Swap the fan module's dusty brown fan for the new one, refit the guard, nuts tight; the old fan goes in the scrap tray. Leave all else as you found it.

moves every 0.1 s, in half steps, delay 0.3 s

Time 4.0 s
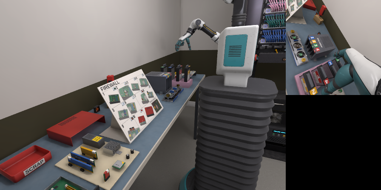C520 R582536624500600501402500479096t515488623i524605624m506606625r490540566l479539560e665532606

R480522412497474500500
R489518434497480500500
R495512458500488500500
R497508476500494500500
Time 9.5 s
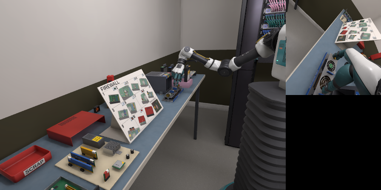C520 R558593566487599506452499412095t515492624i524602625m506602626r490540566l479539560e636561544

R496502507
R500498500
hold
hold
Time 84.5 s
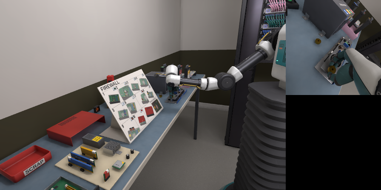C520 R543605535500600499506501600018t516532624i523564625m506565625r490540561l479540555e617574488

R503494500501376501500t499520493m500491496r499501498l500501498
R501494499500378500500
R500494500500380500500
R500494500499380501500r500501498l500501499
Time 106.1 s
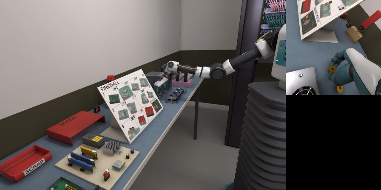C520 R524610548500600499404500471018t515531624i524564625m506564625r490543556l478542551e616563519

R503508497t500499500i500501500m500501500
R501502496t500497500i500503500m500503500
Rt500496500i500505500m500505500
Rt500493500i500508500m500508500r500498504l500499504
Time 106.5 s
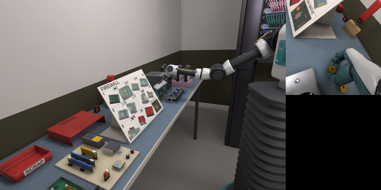C520 R523614549500600500403500476020t514529624i524565625m507564625r490543556l478542551e615563518

Ri500504501m500506500r500499504l500499503
Rm500503500r500498507l501498506
Rr500499504l500499503
Rt501500501r500500503l500500503
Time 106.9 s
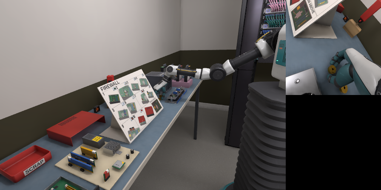C520 R523614548500600500403500476034t514523624i524572625m507572625r490542559l478541553e615563518

R503488497r500500502l500500502
R503474497r500499503
R506462500t500488500i500512500m500512500
R511452502500496500500t500476500i500524500m500523500r500500502l501500501
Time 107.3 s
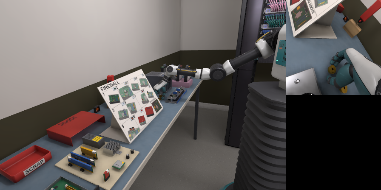C520 R523614548500600500403500476035t515522624i524571626m507572625r490541563l478540557e615563518

R523450507500486500500t500471500i500529500m500528500r500500501
R536454514500474500500t500480499
R557462524500462500500
R575464533500450500500
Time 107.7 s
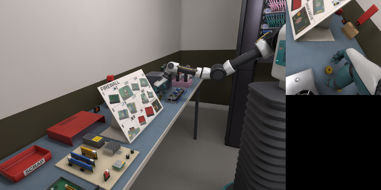C520 R524606549499600500404499472078t515500625i524594627m507593626r490540566l479540559e617563520

R591470539500440500500
R596476540500436500500
R590484538499440499500
R578490532499446499500
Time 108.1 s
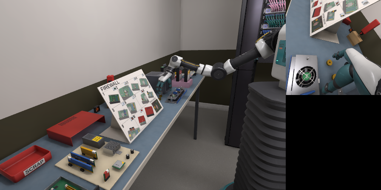C520 R538599556499600501418500442095t515492624i524601626m507602625r490540566l479540559e624563531

R559496524499458499500
R545500516499468499500
R530502511501480499500
R520506505501488499500
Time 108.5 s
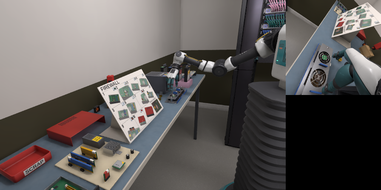C520 R554598563499600500445500416095t515491624i524601626m507602625r490540566l479540559e629559539

R513504501500494500500
hold
hold
hold
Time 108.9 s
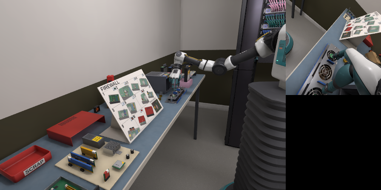C520 R558599565500600500455500411095t515491624i524601626m507602625r490540566l479540559e629559541

R503514497
R503528497501500499500t500507501i500498500m500495500
R503532497t500511501i500491500m500488500
R501520496t500505500
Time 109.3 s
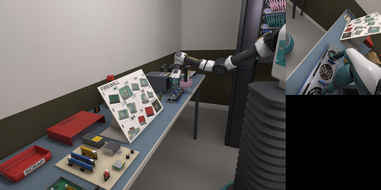C520 R558600565499600500455500411095t515491624i524601626m507602625r490540566l479540559e629559541

R503510497t500502500i500505499m500495500
Rt500506501i500505500m499499500r500500499
Rt501522502i499495502m499492500r500500497l500500498
Rt502535499i499484503m499484499
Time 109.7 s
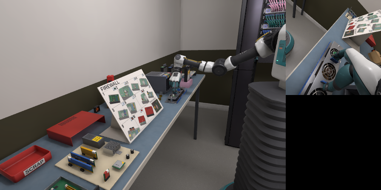C520 R558605564500600500455500411083t515497624i524596626m507594625r490540566l479540559e629559539

Rt502536498i499484502m500481498r500500497l501500497
Rm500480498r500500497
Rl501501498
R501486496r500500497l500500498
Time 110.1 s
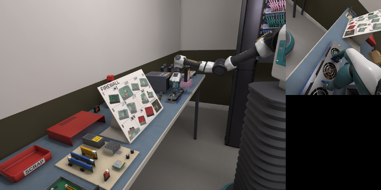C520 R558606565500600500455500411079t515502625i524597627m506595625r490540563l479540557e629559539

R501468496l500500498
R499454489r500501497l500500498
R494448476
R486454450t501535497r500501498l500501498
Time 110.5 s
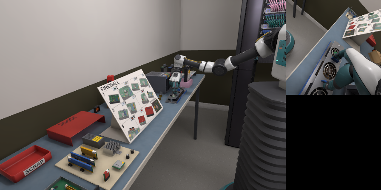C520 R558604565501600500455501411078t515502625i523596627m506595625r490540560l479540554e629559540

R473460419
R463470394r500501498
R456478378
R455488371
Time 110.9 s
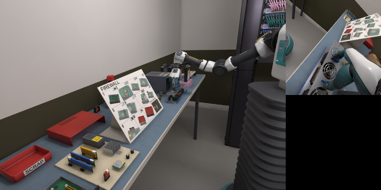C520 R555595556500600501455501411078t515502625i523596627m506595625r490541558l478541552e629562537

R455494371r499501499l500501499
R456500372
R455504374
R456514375
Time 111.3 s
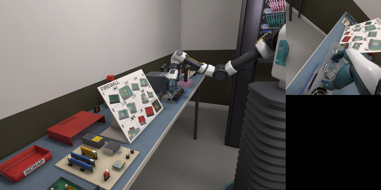C520 R546593531500600501455501411078t515502625i523596627m506595625r490542556l478541551e622568523

R456526375
R461542390
R468554410
R480558439
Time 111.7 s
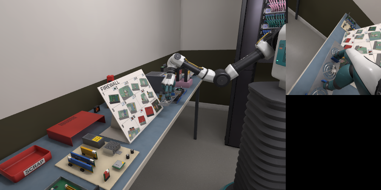C520 R536597505501600500455501411078t515502625i523596627m506595625r490542556l478542551e615570503

R491554465
R498542485
R501528496
R501516499t500517500i500494501m500490500
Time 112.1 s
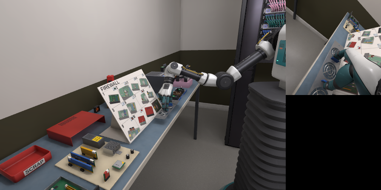C520 R531608491501600500455501411078t515502625i523596627m506595625r490542556l478542551e614570493

R501510499t500501500i500499500m500499500
R501504499t500498500i500502500m500502500
Rt500498501i500503500m500504500
hold
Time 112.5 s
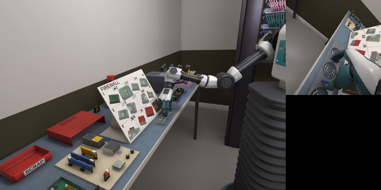C520 R531613491500600500455500411080t515501625i524596627m506595625r490542556l478542551e614571493

hold
hold
hold
R503478497i500501500
